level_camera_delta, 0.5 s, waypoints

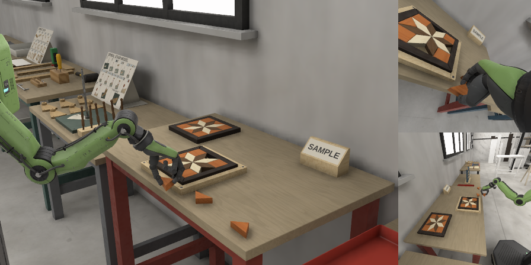R -119 612 1265, 6 99 -11, 95 -2 31, 25, tips 14 26 124, 24 67 125, 6 66 125, -11 43 56. Base. Camera 683, -1 34 94, 100 4 0

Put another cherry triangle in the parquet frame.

R499500499500500500485t501510497i499495499m500495499r500500500 B500500625
